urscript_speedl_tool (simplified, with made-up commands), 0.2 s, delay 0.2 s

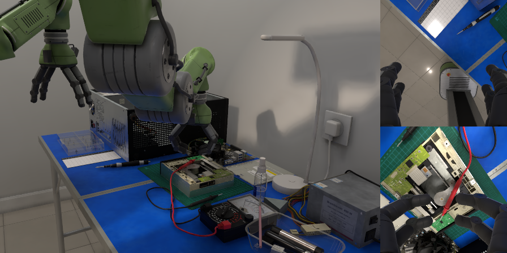R 16 345 911, -2 100 0, -99 -2 10, 33, tips 19 -24 131, 18 25 130, -18 24 131, -18 -25 130. L -350 196 913, 0 100 0, 96 0 -27, 126, tips 18 74 147, 18 -74 147, -18 -74 147, -18 74 147. Camera 428, 1 28 96, 100 -2 0

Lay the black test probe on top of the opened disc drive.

right: speedl(in_tool([0.087, 0.021, -0.007, -0.03, 0.04, -1.22]), a=5)
right: rq_move(188)
right: set_thumb([0.000, 0.000, 0.000])
right: set_index([0.000, 0.000, 0.000])
right: set_middle([0.000, 0.000, 0.000])
right: set_ring([0.000, 0.000, 0.000])
left: speedl(in_tool([0.000, 0.000, 0.000, 0.00, 0.00, 0.00]), a=5)
left: rq_move(0)
left: set_thumb([0.000, 0.000, 0.000])
left: set_index([0.000, 0.000, 0.000])
left: set_middle([0.000, 0.000, 0.000])
left: set_ring([0.000, 0.000, 0.000])
